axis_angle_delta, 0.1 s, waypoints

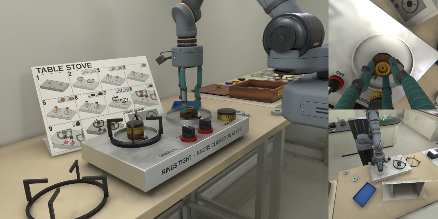R 483 108 108, 0 0 -100, 97 -23 0, 39. Camera -94 811 356, 68 -69 -27, -72 -69 -5

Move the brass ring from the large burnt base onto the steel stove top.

position: 0.0 0.1 0.0; rotation: 0.00 0.00 -1.00 39.3
